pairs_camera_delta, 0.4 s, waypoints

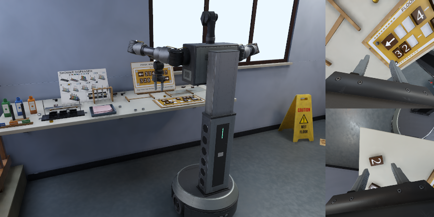R 582 -181 2182, 0 94 34, -72 24 -66, 63. L -34 -169 2009, 0 94 34, 82 19 -54, 57. Base. Camera 646, -1 -94 -34

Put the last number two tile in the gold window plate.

R: position x=+10 y=+10 z=+7 rotation rx=+0.1 ry=+1.8 rz=+0.7 | L: position x=-1 y=+0 z=+0 | base forward=+0 left=+0 turn_left=+0.0
